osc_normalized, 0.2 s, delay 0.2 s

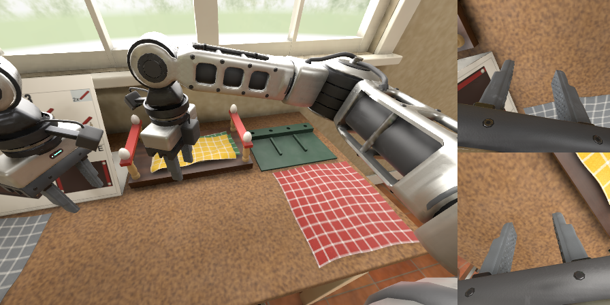R 405 -15 126, 0 0 -100, 84 -54 0, 43. L 390 170 126, 0 0 -100, -84 54 0, 45. Base. Head -18 42. Camera 120 -26 407, 71 -23 -67, -31 -95 0

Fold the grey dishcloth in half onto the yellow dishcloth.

[0.000, 0.000, 0.000, 0.000, 0.000, 0.000, 0.21, -0.004, 0.008, 0.000, 0.000, 0.000, 0.000, 0.18, 0.000, 0.000, 0.168, 0.000, 0.000]
